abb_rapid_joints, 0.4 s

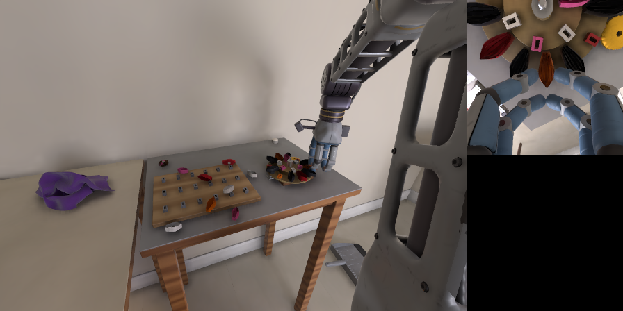R joints 32 12 106 0 62 -1, 716 -254 39, 0 0 -100, 85 -53 0, 17, tips 18 -15 146, 18 18 146, -18 8 143, -18 -7 143. Torso joints 125. Base. Head -19 28. Camera 327 160 344, 83 -29 -47, -33 -94 0
MoveAbsJ [32.2,12.1,105.8,0.1,62.2,-0.6], vmax, fine, tool0;
g_MoveTo 16.8;
Set_thumb [18.3,-14.6,146.5];
Set_index [18.4,18.3,145.9];
Set_middle [-18.4,7.9,143.1];
Set_ring [-18.4,-7.2,143.3];
Set_torso [124.9];
Set_base [0.0,0.0,0.0];
Set_head [-19.1,28.0];

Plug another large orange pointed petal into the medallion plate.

MoveAbsJ [31.0,10.4,104.8,-0.4,64.8,-1.4], vmax, fine, tool0;
g_MoveTo 33.4;
Set_thumb [18.2,-22.5,146.5];
Set_index [18.4,27.1,146.7];
Set_middle [-18.4,17.8,146.3];
Set_ring [-18.4,-18.3,146.6];
